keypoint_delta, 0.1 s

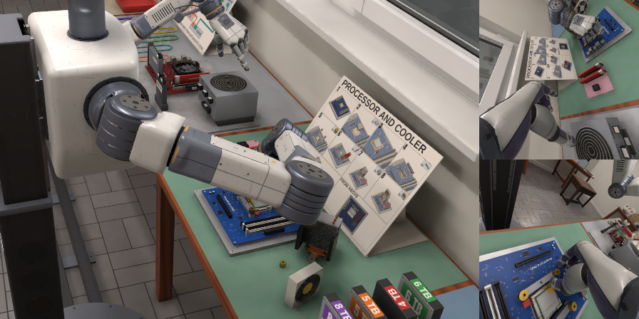R 84 959 1273, 0 100 0, -84 1 54, 13, tips 15 28 125, 15 66 126, 6 44 73, -10 39 65, -22 40 58. L 47 766 1636, 25 94 23, -69 0 73, 65, tips 15 7 124, 15 -101 125, 6 -44 74, -10 -40 66, -21 -39 60. Camera 1008, 5 56 83, 100 -8 0

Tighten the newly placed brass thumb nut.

R500499500500501515499501486t500500500i499500500m500500501r500501501l500500500 L500500500503501497497500504t500500500m500500499r500500500l500500500
